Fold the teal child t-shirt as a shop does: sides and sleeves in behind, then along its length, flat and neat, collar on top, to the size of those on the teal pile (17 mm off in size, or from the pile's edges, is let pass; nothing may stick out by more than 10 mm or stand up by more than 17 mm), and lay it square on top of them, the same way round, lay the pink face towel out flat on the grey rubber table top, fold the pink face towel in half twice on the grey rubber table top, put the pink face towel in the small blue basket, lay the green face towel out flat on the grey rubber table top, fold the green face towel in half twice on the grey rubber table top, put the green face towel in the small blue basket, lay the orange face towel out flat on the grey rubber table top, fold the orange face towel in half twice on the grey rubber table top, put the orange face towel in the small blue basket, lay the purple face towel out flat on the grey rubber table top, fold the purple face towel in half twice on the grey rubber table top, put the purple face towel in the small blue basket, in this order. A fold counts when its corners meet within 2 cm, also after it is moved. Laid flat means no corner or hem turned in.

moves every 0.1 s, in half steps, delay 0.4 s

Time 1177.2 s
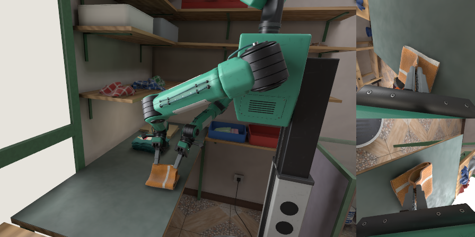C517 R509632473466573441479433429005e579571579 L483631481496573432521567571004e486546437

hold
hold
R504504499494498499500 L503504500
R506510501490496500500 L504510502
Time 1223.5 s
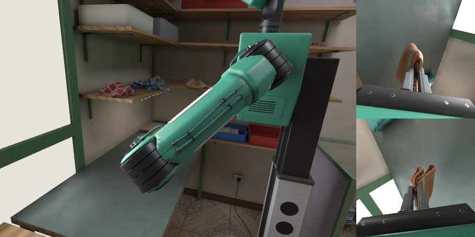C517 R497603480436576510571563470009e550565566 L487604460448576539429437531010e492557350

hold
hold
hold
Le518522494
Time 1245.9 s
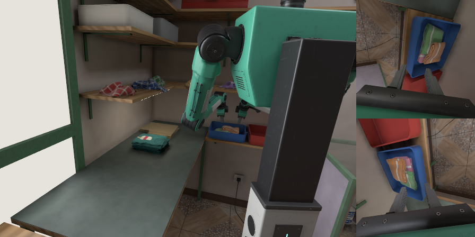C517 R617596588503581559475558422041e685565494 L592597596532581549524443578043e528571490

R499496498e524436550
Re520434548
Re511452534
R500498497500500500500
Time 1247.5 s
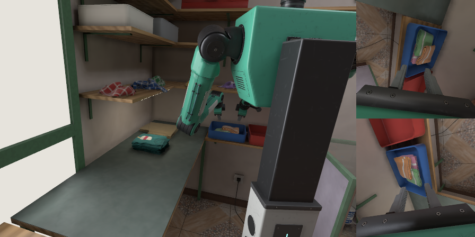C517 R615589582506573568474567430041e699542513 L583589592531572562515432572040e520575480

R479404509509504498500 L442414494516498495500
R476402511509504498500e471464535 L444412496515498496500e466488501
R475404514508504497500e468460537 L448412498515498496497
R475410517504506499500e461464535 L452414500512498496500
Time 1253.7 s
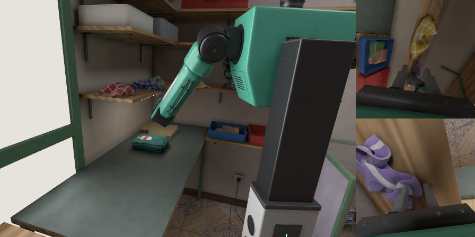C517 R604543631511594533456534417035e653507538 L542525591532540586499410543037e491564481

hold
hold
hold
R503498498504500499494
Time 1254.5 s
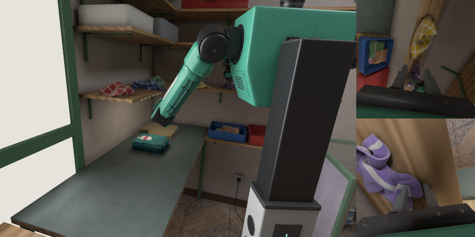C517 R604545631511594533457535417035e653507538 L542525591532540586499410543037e491564481

R506500505502500499500
R506498505500500500495
R505498504
R504498502500500500496
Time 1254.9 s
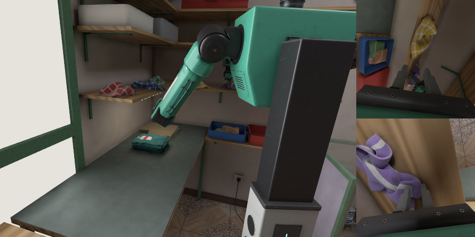C517 R604545632514591538457540419023e654508538 L542525591532540586499410543037e491564481

R506500501
R506500501501500502497
R504502499
hold
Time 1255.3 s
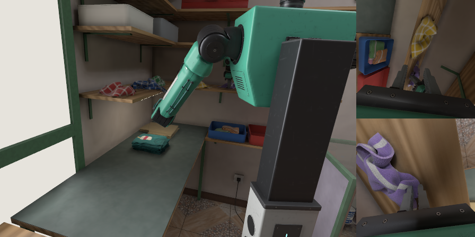C517 R605545634514591539458541419011e653507538 L542525591532540586499410543037e491564481

hold
hold
R504502499500500500504
hold
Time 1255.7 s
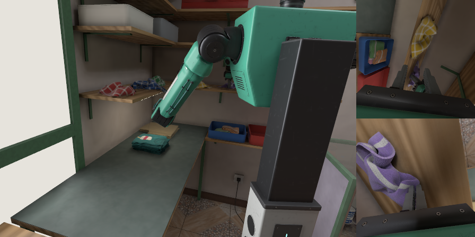C517 R605545634514591539458541419004e653507538 L542525591532540586499410543037e491564481

hold
hold
R503502498
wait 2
R504498495503500498500
R505492491508500497500
R506486482512502496500
R509480473515502496500
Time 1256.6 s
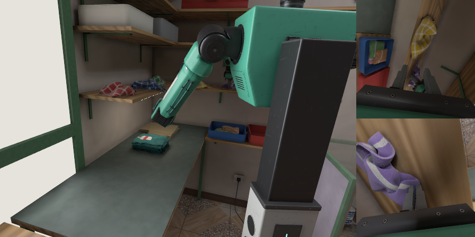C517 R605545635514591539458541419004e653507538 L542525591532540586499410543037e491564481

R510480464516500495500
R512482457518498496500
R517484446518496496500
R523486442518496496500
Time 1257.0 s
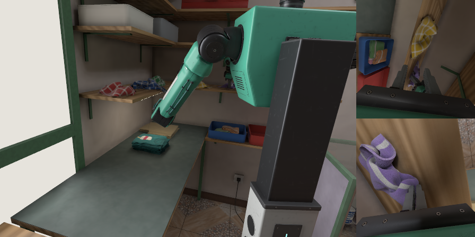C517 R606544633516588544458546422004e657510538 L542525591532540586499410543037e491564481

R525490438518496496500
R526490436518494496500
R525492438516494498500
R522494440512494499500
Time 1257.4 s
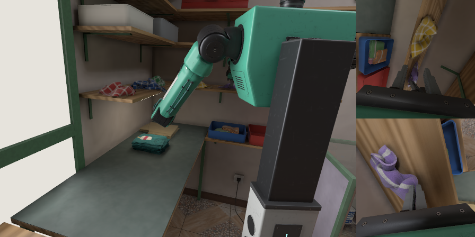C517 R608540624518581555461558428004e669516535 L542525591532540586499410543037e491564481

R520494441509494498500e548512480
R520496441509494498500e547510479
R523496442512494499500e546512477
R523496442512494499500
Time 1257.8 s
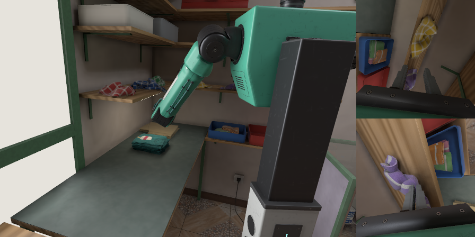C517 R613538611517573566465567435004e683523530 L542525591532540586499410543037e491564481

R517496454509496498500
R511498469504498499500
R505500484
hold
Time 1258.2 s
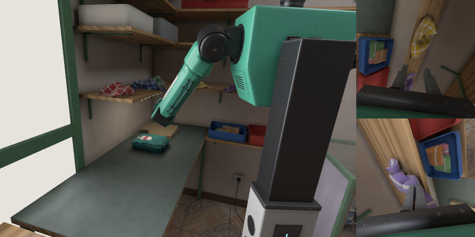C517 R618537598514567573468573439004e694526525 L542525591532540586499410543037e491564481

hold
R502496499
hold
hold
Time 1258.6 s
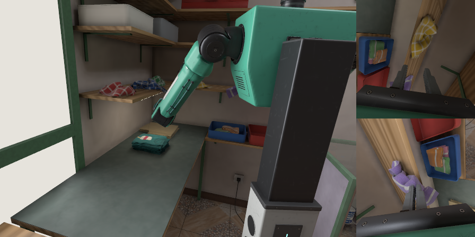C517 R620537591512564576470575441004e699527522 L542525591532540586499410543037e491564481

R512498499503496500500
R521498501503494500500
R534498504501492502500
R541498506500490500500
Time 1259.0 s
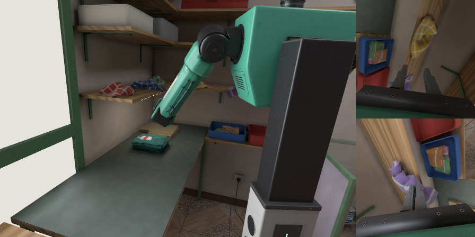C517 R620537591513564576470575441004e699527522 L542525591532540586499410543037e491564481

R543500507502490499500
R542500508503490500500
R542500508500488500500
R542500508497488500500
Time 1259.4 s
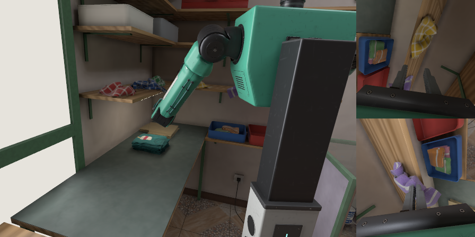C517 R623537592510563577472576441004e704527520 L542525591532540586499410543037e491564481

R541502511498488501500
R541504511498488501500
R542504508497488500500
R540504509497488500500
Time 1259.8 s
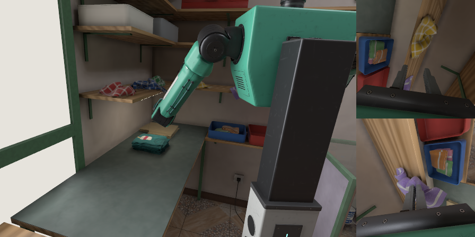C517 R633537594504563578476576440004e714525514 L542525591532540586499410543037e491564481

R539502511497488500500
R539502511496488501500
R540502512496486501500
R539502511497486500500e528478481
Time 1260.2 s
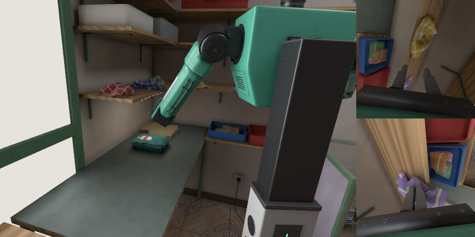C517 R643539597496565576483575436004e723523508 L542525591532540586499410543037e491564481

R531500507497490500500
R521500504497492500500
hold
R502498499
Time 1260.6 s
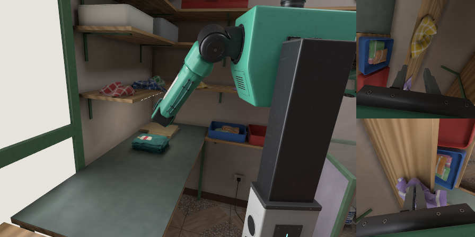C517 R651540600488567574489573432004e730520503 L542525591532540586499410543037e491564481

hold
hold
hold
hold
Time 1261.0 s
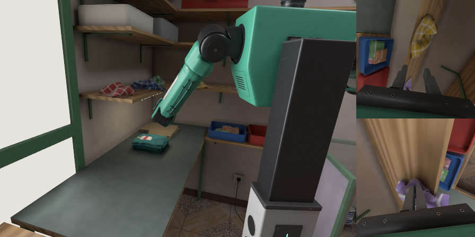C517 R656540602484568572493572430004e734517500 L542525591532540586499410543037e491564481

R498498497
R496500498
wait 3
R507498502500498500500
R513498507500494500500
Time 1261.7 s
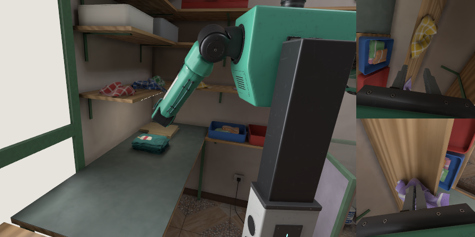C517 R656540602484568572493572431004e734517501 L542525591532540586499410543037e491564481

R521498514497492500500
R526498518497490500500
R528498519497490500500
R528500519497490500500
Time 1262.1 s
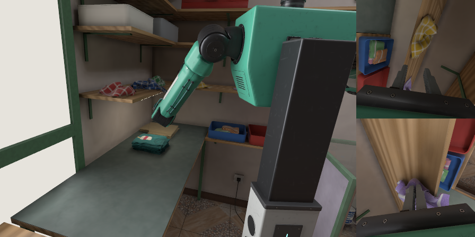C517 R657540603483568571494571430004e734517500 L542525591532540586499410543037e491564481

R526500520499488498500
R526498520499488498500
R526500520497490500500
R526500520497490500500
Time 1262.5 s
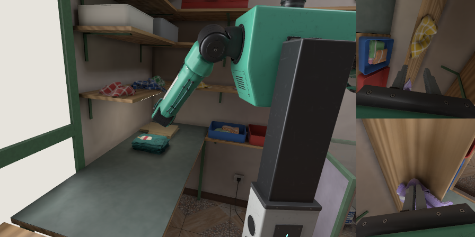C517 R662541607478570568499570428004e735515499 L542525591532540586499410543037e491564481

R519500515499490498500
R513498510
R505498504500498500500
hold
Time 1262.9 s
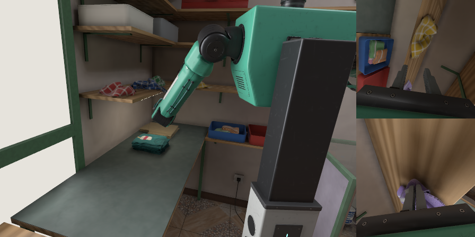C517 R668541612473571565505569427004e736513499 L542525591532540586499410543037e491564481

hold
R493500491
R489502486502502499500 L498498497
R488502484502504499500
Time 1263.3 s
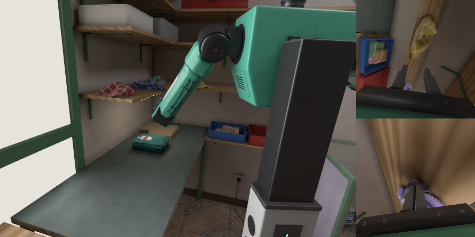C517 R671541615471571564508568427004e736512500 L542525591532540586499410543037e491564481

R487500487500504500510 L498498497500498500500
R489496496500504500509
R495492504500502500509
R502482503503504500500
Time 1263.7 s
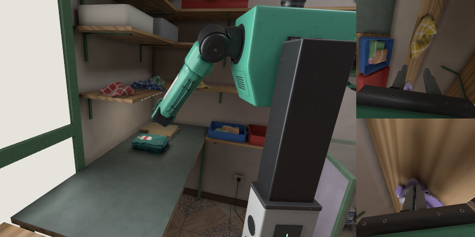C517 R670542613472571565508569428004e736512499 L542525591532540586499410543037e491564481

R508474494504508499510
R516462478506512501500
R519456465508518501503 L499498496
R511466459509524498500 L502500496500502500500
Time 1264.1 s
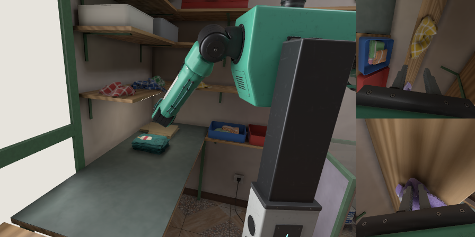C517 R668541613473571565506569428020e736513500 L542525591531541586499410543037e491564481

R497480457508526497503 L508500497498502501500
R486486453509528495500 L516504498498502501500
R479488448509530495503 L523506497498504501500
R476490440509532495500 L530506497497504502500
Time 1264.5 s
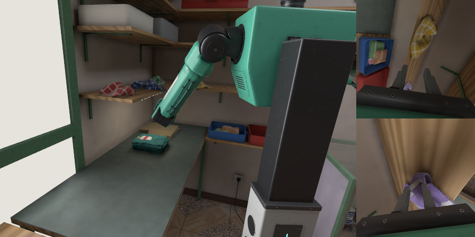C517 R672533608481567572498573431027e739511496 L542525591531540586499410543037e491564481

R475492438509532495503 L535504496
R470496442509530493500e474516528 L538506496500504503500
R463504445509530493505e461524538 L539508495498506504503
R447518448508530491500 L543512497497506502500
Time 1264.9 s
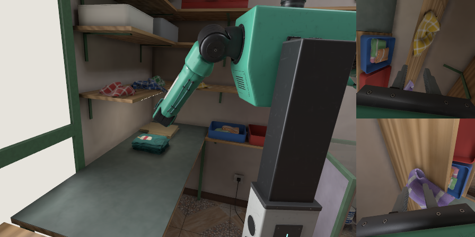C517 R669531597499563578486577438033e740513495 L546527591533542585501410544037e492564482

R432534452507528489504 L549512498497506502500e532506515
R435542465507526489500 L552514498497506502500
R448544479507526492500 L552514498497506502500
R468542495504520495500 L549514498496506505500
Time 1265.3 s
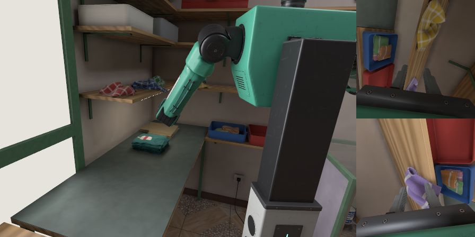C517 R662531585520556580476582449041e734517500 L555528590534545583505411546040e496564485

R483538508501514494500 L546510497496506505500
R495530514499510496500 L536506497497506502503
R503520513499506498500 L523506497498504501500
R502508506 L510502497
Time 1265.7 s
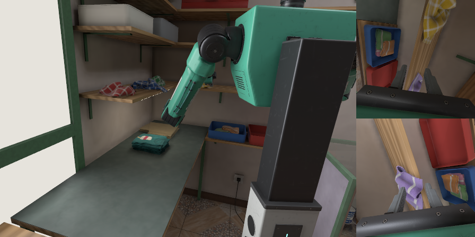C517 R649540579539550577472586458045e718528510 L566532591537547580509413548040e502565488

R500500500
L500498497
hold
hold
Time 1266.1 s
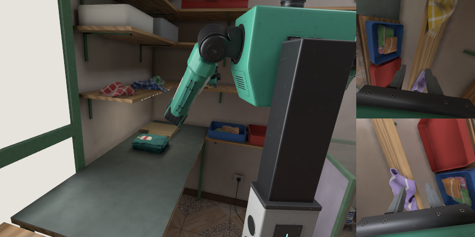C517 R649546582546550574471587459045e712531513 L573534591538550578513414549043e506565491

hold
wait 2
L498496497
hold
L498498497
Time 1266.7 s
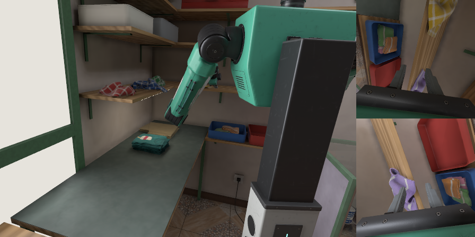C517 R649546582545550574471587459045e712531512 L573534591538550578513414549043e506565491

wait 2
R504500505
R508502514500498500500
R513502520500496500500
R516502523500494503500
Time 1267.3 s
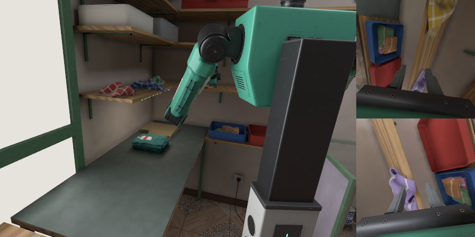C517 R649546582545550574471587459045e712531512 L573534591538550578513414549043e506565491

R517502525
R516500523500496500495
R512496519
R507492512500498500493
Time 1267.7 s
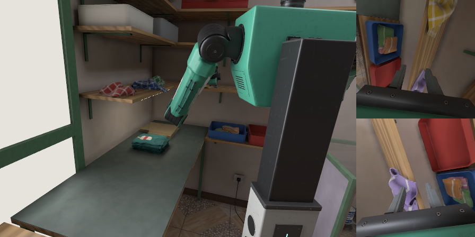C517 R651547586544550575472587459045e713531512 L573534591538550578513414549043e506565491

R502486503
R498484494500500500493
R495490491
R495498491502500499493
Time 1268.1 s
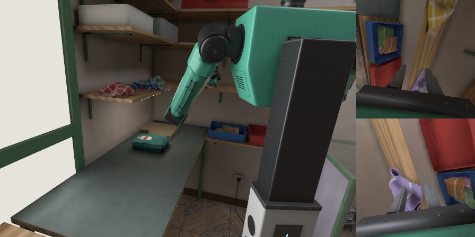C517 R654547591542550576472586458040e715529511 L573534591538550578513414549043e506565491

R497506492
R498508494500500500493
hold
R498500497500500500496
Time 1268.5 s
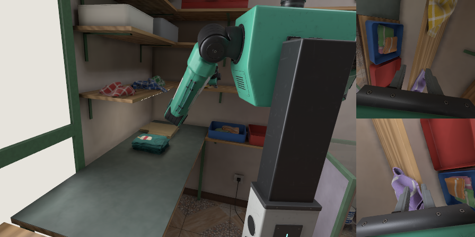C517 R654545591541551576472586458026e716528511 L573534591538550578513414549043e506565491

R498498497
R498498497500500500497
hold
R500498497
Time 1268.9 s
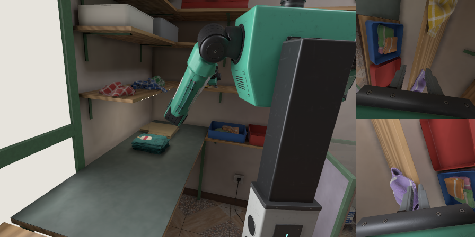C517 R653546590542550576473586458005e716529511 L573534591538550578513414549043e506565491

hold
hold
R499498498500500500504
Re501492504
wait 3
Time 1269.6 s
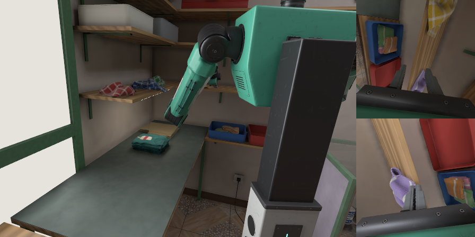C517 R653547590541550576473586458003e715529511 L573534591538550578513414549043e506565491

hold
R504492492500496500500
R506486485500492500500
R511482481498488501500
R517482479498486501500
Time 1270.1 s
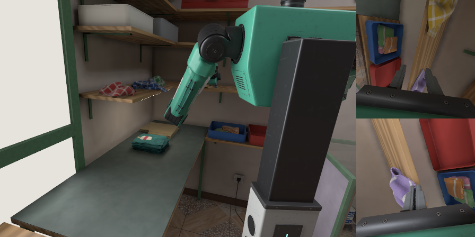C517 R653547590541550576473586458003e716528511 L573534591538550578513414549043e506565491

R521486478498486501500
R522488480500484503500
R524490482500484503500
R525492483498486501500
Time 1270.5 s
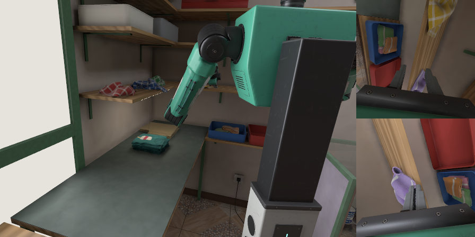C517 R655544588537551578475586456003e720527509 L573534591538550578513414549043e506565491

R522494486498488501500
R515496491498492501500
R505498494500496500500
R500498497
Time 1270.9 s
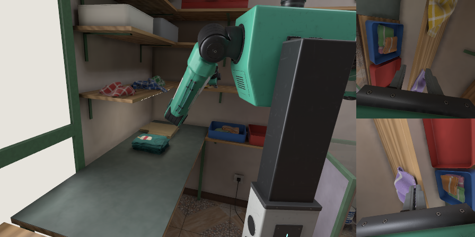C517 R660542584527552581478585452003e730523502 L573534591538550578513414549043e506565491

hold
hold
B499500500
B490497500
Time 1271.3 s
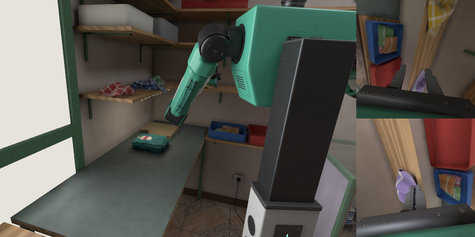C517 R663542582521553582481585450003e735520496 L573534591538550578513414549043e506565491

B476493501
B463490501
B459489501
B465491500
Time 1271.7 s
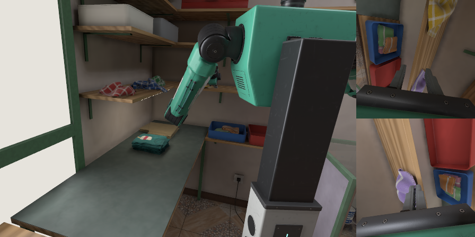C517 R663542582521553582481585450003e735520496 L573534591538550578513414549043e506565490

B479494500
hold
L492512522497500500500
hold
